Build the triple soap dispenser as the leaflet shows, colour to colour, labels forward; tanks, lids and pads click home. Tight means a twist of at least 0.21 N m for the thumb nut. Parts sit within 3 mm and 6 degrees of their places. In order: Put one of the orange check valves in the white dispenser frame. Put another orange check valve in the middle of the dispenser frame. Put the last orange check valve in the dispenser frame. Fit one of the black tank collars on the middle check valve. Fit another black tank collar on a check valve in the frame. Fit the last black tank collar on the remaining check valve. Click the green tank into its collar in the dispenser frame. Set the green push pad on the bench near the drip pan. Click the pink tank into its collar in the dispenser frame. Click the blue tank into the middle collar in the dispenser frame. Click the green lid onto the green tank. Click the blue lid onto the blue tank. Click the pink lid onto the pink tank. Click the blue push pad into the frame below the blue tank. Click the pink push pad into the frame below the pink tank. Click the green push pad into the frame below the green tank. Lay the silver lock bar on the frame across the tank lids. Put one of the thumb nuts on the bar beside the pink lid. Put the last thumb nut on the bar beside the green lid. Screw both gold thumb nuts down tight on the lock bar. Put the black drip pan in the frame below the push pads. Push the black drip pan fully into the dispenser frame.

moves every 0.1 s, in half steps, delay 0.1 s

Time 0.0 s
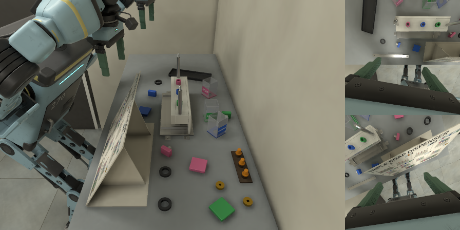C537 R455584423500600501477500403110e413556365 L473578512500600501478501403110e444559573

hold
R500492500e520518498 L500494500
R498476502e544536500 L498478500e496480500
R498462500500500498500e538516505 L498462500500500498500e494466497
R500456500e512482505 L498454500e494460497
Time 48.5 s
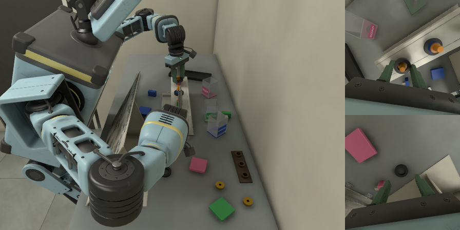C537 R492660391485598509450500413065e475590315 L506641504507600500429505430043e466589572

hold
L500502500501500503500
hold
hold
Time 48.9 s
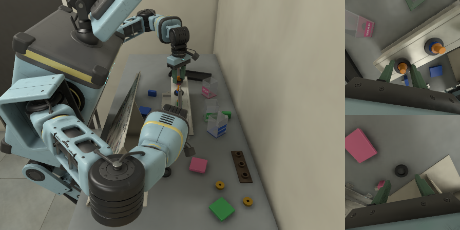C537 R493660391485598509450500413065e475590315 L506642504500600500429500430043e468589571

L500506500
L500512500
L500516500
L500514500
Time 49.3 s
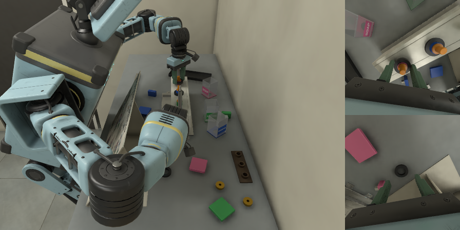C537 R493660391485598509450500413065e475590315 L506643504500600500429500430043e468590571

L500508500
hold
hold
R500516500 L500500500500500500514
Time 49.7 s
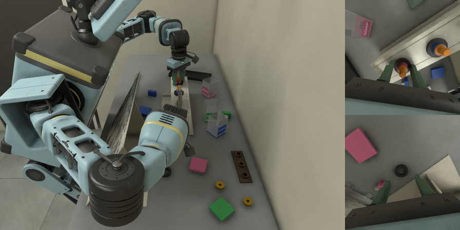C537 R493660391485598509450500413065e475590315 L506645504500600500429500430043e468590571

R502532501
R502538501
R502538501
R499534502 L500498500
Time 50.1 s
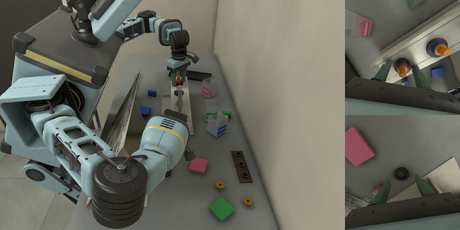C537 R493666391485598509450500413065e476593315 L506645504500600500429500430057e468590571

R498526499498500499468 L500494500
R500514500 L500486500
L500482500
R500500500 L500480500
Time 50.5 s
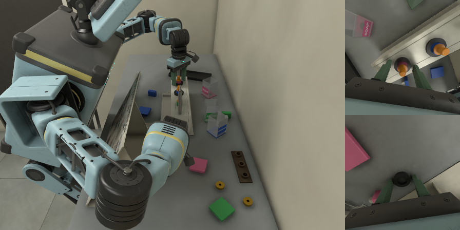C537 R493672391485599508450499413045e477596316 L506643504500600500429500430057e468590571

L500482500
L500490500
hold
hold
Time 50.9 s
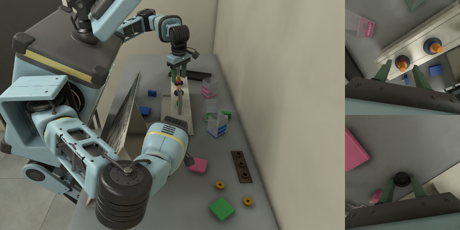C537 R493672391485599508450499413043e477596316 L506640504500600500429500430057e468589570

R500480500 L500484500
R501456503500502500500 L496466501
R502432507500506500500 L479448500
R502414513500510500500e498480499 L462442500e482472509
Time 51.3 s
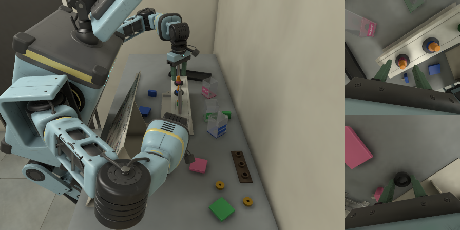C537 R493667391485599508449500414043e477594316 L506636504500600501429500430057e468587570

R503404524500512500500e505450510 L443458500e472480514
R506404533502512501500e512436521 L430482501e469492519
R509406543500512500500e518442529 L441496502
R511408550499512502500 L460500500
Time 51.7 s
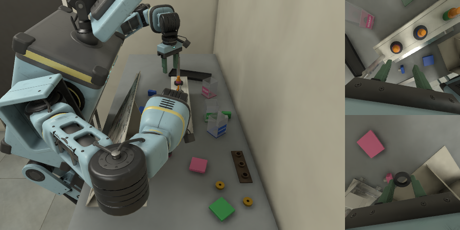C537 R494647396486599510442500418043e477584318 L494628504500600501429501430057e463583573

R513412557499512502500 L482500498
R513420563500512500500
R514424568500512500500 L500500500
R515426572500512500500e525450565
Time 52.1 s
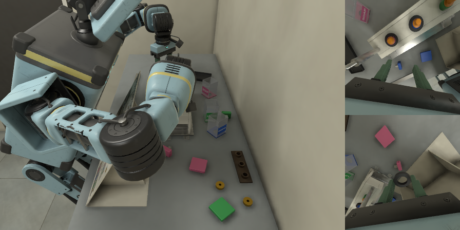C537 R497627408487599511435500424043e484573328 L489627504500600501429501430057e460583575

R515430576500512500500e521448570
R516434579500512500500e520456574
R517442583500512500500e518462580
R518448588503512499500e515466583
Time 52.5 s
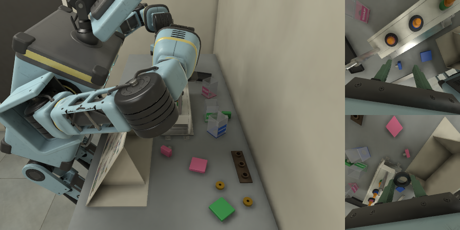C537 R500611425487599512428499431043e489563344 L489627504500600501429501430057e460583574

R520460593503512499500e513472588
R520476595500512500500 L500500500
R519512590500512500500
R516548579501512498500
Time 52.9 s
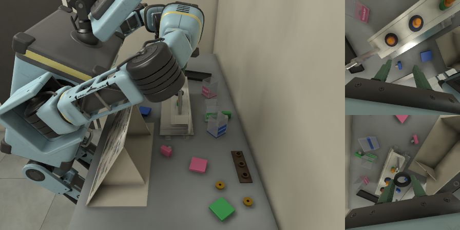C537 R504602445488598513422499438043e492557364 L489627504500600501429501430057e460583574

R514578555503512499500
R510594535503512499500e517534526
R505596518501510498500
R501588509500510500500
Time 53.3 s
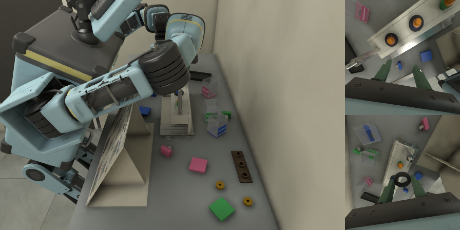C537 R507617459490598514416500445043e496562376 L489628504500600501429500430057e460583575

R501570504502508501500
R500554500500504500500
R501538498
R500530500
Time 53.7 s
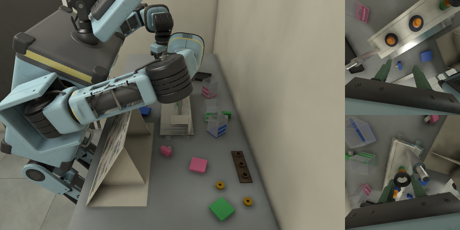C537 R508632460491598515414500450043e499569377 L489628504500600501429500430057e460583575

R500516500
hold
hold
hold
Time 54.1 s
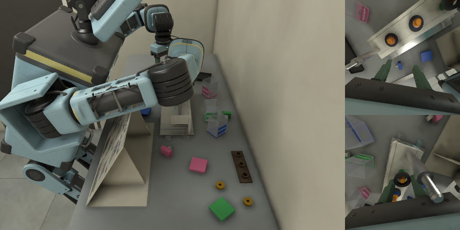C537 R508637460491599515413500450043e499571377 L489628504500600501429500430057e460583575

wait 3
R502504501500500506500
R503508499502500513500
R503508499501500515500
R504506499500500513500
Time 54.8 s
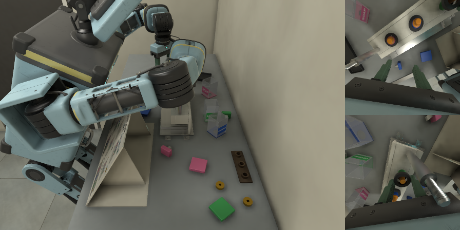C537 R508638460486598515414496450043e500573377 L489628504500600501429500430057e460583575

R502508501499500508500
R499508502
R496506501
R494504500501500498500
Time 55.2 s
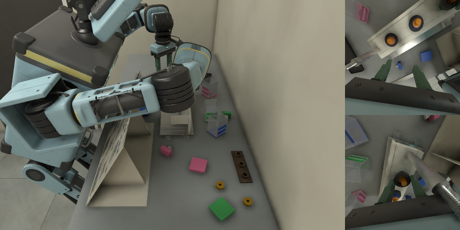C537 R508639460480597515414490450043e501576377 L489628504500600501429500430057e460583575

R496504501500500494500
R500504500500502487500e494478498
R500506500501500485500
R502506501501500485500
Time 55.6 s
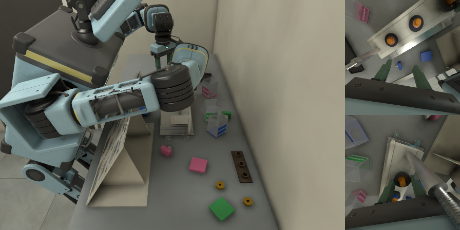C537 R507641460485598515413494450043e500574377 L489628504500600501429500430057e460583575

hold
hold
hold
R500508500
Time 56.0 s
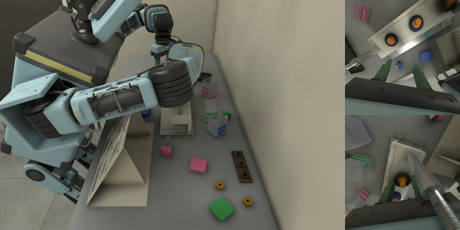C537 R508641460491598515413500450043e500572377 L489628504500600501429500430057e460583575

R500514500
R500516500
R500514500
R500508500
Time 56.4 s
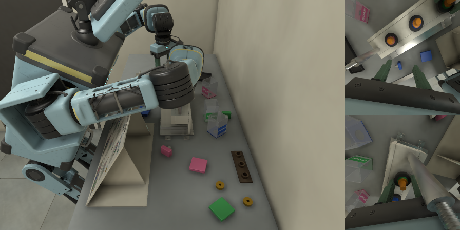C537 R508644460491598515413500450043e500574377 L489628504500600501429500430057e460583575

hold
hold
R500502500501500498514
R500500500
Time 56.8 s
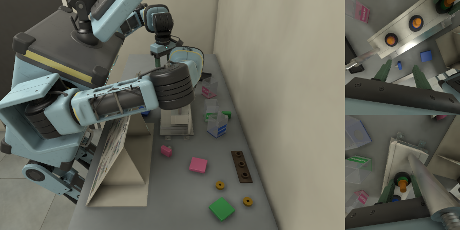C537 R508645460491598515413500450043e500574377 L489628504500600501429501430057e460583575

hold
hold
R500498500
R500492500
R500478500
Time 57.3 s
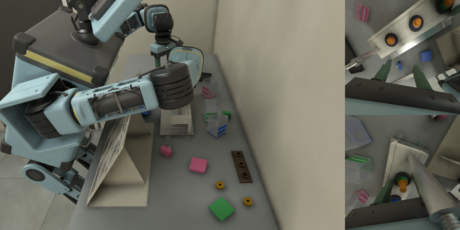C537 R508645460492598516413501450057e500574377 L489628504500600501429500430057e460583575

R500460500
R501436496498500499500
R502418492496498499500
R505408485
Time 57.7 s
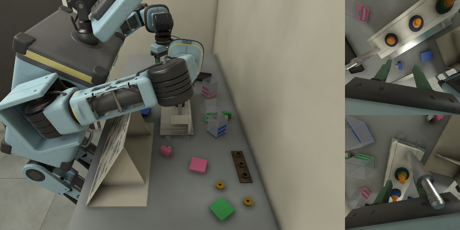C537 R508636460492599515413501450057e499570376 L489628504500600501429500430057e460583575

R507406471496498499500e481452481 L503498499
R514412452496498499500e479456466 L511492491501506503500
R518426437498498499521e482468452 L525488483506512506500
R524450419496498499500 L548492469510518509500
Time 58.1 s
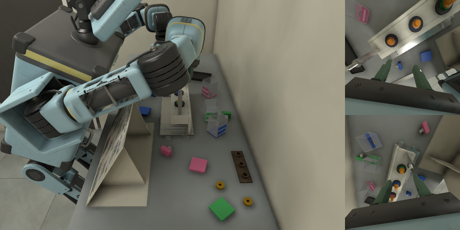C537 R510615453493599513414500449057e495560371 L490627503499600501428500431057e462583574

R528472408496496499500 L567500456513524511521
R530492402496496499500 L577510451517528512500
R528506402496498499500 L579514450517530512500e581490411
R528516402496498499500e480514426 L578516447518530510500e570468407
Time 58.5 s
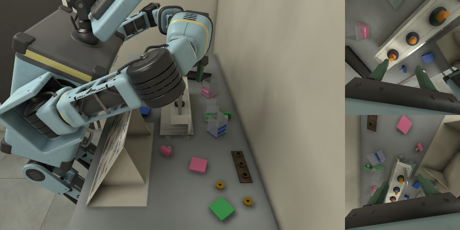C537 R515608434494599510415500447078e492559356 L503627495492599512417500444077e479580560

R528522402496498499500e479516428 L580518448518530508500e554456398
R527528404497498497500e478522432 L581518451517530506500e548466396
R526534406e479528436 L581524453518530504500e543478392
R528538408496498499500e477530440 L581530453520530504500e540494389
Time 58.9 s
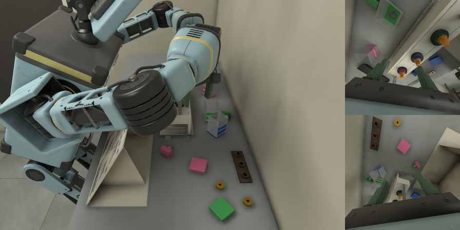C537 R521612412495600508416500446078e487563340 L521630483489596527406499465078e492573537

R527540410496498499500e477528446 L578536454520530504500e533514391
R525546409496498499500 L569548461518530502500
R525548411497498497500 L556554470517526499500
R525550416497498497500 L537550483513520498500
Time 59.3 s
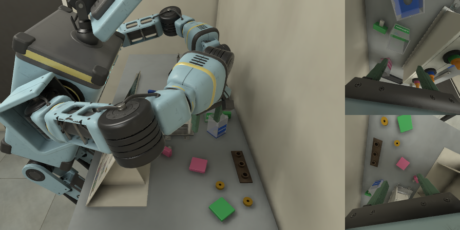C537 R527622391496600506417500444078e482570327 L538639473493590543401499487078e500576514

R525554418497498497500 L520538492509514499500
R524558419496498499500e477526467 L507520498504508499500
R523560421496498499500 L500506500
R523564423497498497500 L499500502
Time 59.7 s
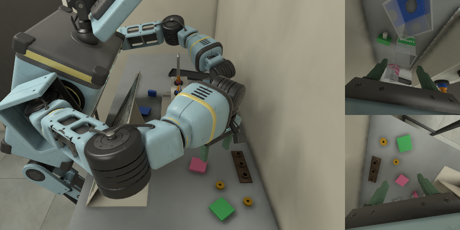C537 R532634373497600504418500443078e477577319 L543647470499587550400499498078e502581506

R521570429497498497500
R518574439497498497500
R514574452497498497500
R507560471
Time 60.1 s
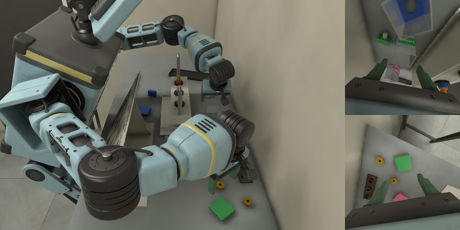C537 R537649357499600501419500441078e473585314 L543647471499587550400500498078e502581506

R504542487
R504522495498500499500
hold
hold
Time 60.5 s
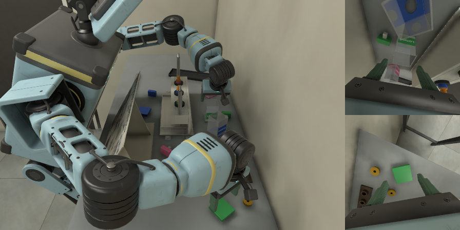C537 R538659352499600500419500441078e473589313 L543647471499587550400500498078e502581506

hold
hold
L500514500
L499526502
L499530502
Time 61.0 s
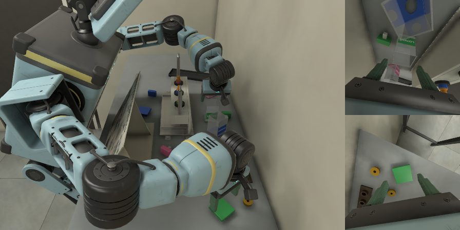C537 R538659352500600500419500441078e474589313 L543648471499587550400500498078e502582506

L499528502e501508496
L500526500
L501520498
L500514500
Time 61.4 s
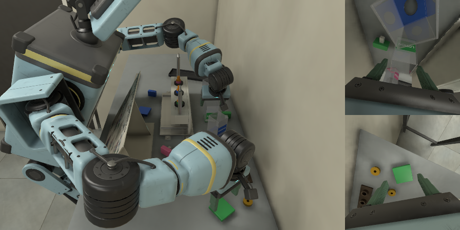C537 R538659352500600500419500441078e474588313 L543654471499587550400500498078e502584505

hold
hold
L500500500500500500469
hold
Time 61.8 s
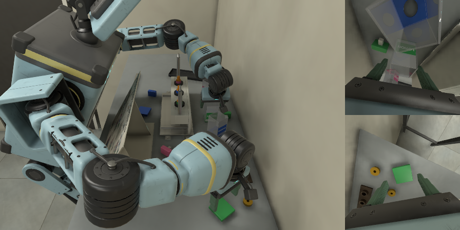C537 R538659352500600500419500441078e474589313 L543656471499587550400500498078e502586505

hold
hold
hold
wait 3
L500484500500506500500
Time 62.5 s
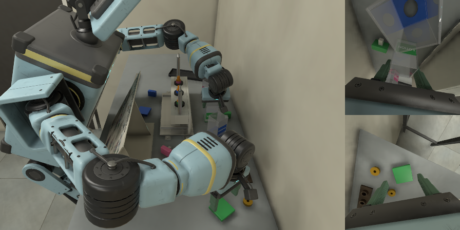C537 R538659352500600500419500441078e474589313 L543656471499587550400500498057e502586505

L498466499500514500500
L490448497500530500500
L481436494502546501500
L475430492502554501500e482438536
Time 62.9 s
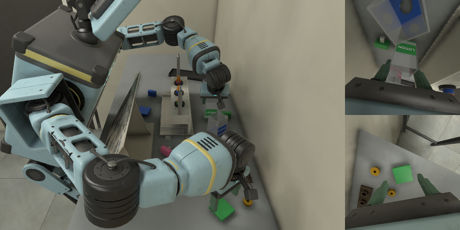C537 R538659352500600500419500441078e474589313 L542649471505587550401500511057e502581508

L470428490499556502500
L468428490499558502500
L466430487500558500500
L461432485500558500500
